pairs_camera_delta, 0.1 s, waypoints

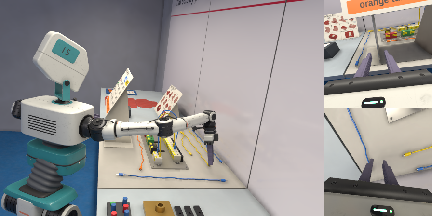R 272 296 1605, 7 98 20, 28 -21 94, 32. L -473 69 2128, 92 29 27, 20 27 -94, 44. Base. Camera 752, 11 -96 -25

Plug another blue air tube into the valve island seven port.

R: position x=+28 y=+30 z=-23 rotation rx=-0.5 ry=-3.8 rz=-7.5 | L: position x=+0 y=+0 z=+0 rotation rx=+0.0 ry=+0.2 rz=+0.6 grip=-1 | base forward=+0 left=+0 turn_left=+0.0
